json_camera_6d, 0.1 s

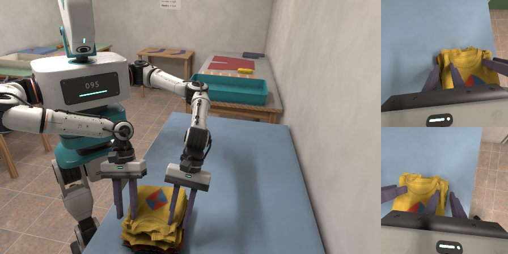R -195 268 749, 5 100 7, -98 4 18, 34. L -38 284 732, -22 97 10, -97 -22 4, 34. Base. Camera 691, 3 -87 -49
{"right": {"position": [-0.195, 0.268, 0.749], "rotation": [-0.178, 0.076, -0.981, -0.983, 0.037, 0.182], "gripper": 0.034}, "left": {"position": [-0.038, 0.284, 0.732], "rotation": [-0.058, 0.095, -0.994, -0.974, -0.222, 0.036], "gripper": 0.034}, "base": [0.000, 0.000, 0.000]}

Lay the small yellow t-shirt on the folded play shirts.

{"right": {"position": [-0.199, 0.267, 0.747], "rotation": [-0.175, 0.093, -0.980, -0.984, 0.023, 0.178], "gripper": 0.034}, "left": {"position": [-0.035, 0.283, 0.729], "rotation": [-0.061, 0.111, -0.992, -0.976, -0.216, 0.036], "gripper": 0.037}, "base": [0.000, 0.000, 0.000]}
